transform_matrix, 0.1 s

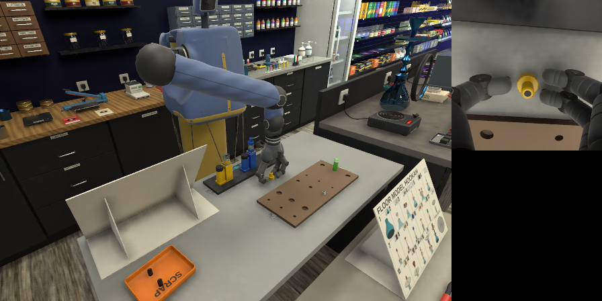R 652 5 5, -1 0 -100, -23 97 0, 37, tips 0 -31 158, 15 28 160, -15 28 160. Base. Camera 1379 -538 640, -80 37 -48, 44 89 -5
matrix: -0.974 -0.227 -0.008 0.652 -0.227 0.974 -0.001 0.005 0.008 0.001 -1.000 0.005; gripper: 0.037; thumb: 0.000 -0.031 0.158; index: 0.015 0.028 0.160; middle: -0.015 0.028 0.160
base: 0.000 0.000 0.000

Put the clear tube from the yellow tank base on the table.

matrix: -0.974 -0.227 -0.008 0.652 -0.227 0.974 -0.001 0.005 0.008 0.001 -1.000 0.011; gripper: 0.036; index: 0.015 0.029 0.160; middle: -0.015 0.029 0.160
